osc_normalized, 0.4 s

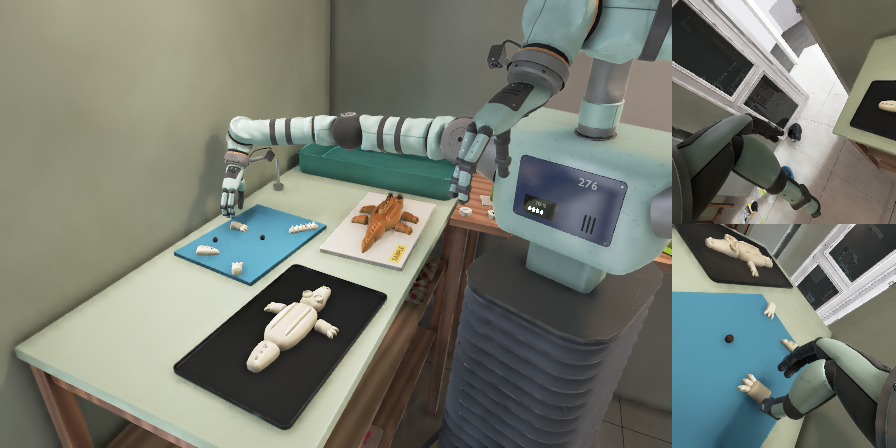R 392 -697 929, 0 0 -100, 85 52 0, 40, tips 12 13 105, 17 66 106, 4 66 105. L 467 25 1266, 0 0 -100, -100 0 0, 81, tips 13 10 103, 18 -89 104, 3 -90 105. Base. Camera 936 278 1474, -60 -65 -47, -74 67 2

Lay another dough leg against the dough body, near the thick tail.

[0.000, -0.003, -0.197, 0.000, 0.000, 0.000, 0.38, 0.001, 0.053, 0.000, -0.001, -0.057, 0.000, 0.000, -0.050, 0.000, 0.000, 0.000, 0.000, 0.000, 0.000, 0.000, -1.00, 0.000, 0.000, 0.000, 0.000, 0.000, 0.000, 0.000, 0.000, 0.000, 0.000, 0.000, 0.000]
